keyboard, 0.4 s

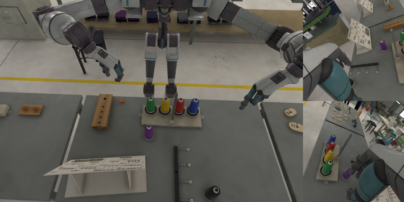R -192 713 667, 1 100 1, 91 -1 -42, 36, tips 21 30 153, 34 86 155, 9 86 154. L 438 657 472, -1 100 -1, 90 1 43, 78, tips 21 8 153, 21 -126 154, 8 -55 93. Base. Camera 1850, 0 81 58, 100 0 0

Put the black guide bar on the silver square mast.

R> d16 f12 s50 e7 x1 L> a54 f62 s37 e6 j2 x25 thumb 0 -14 1 index 1 15 0
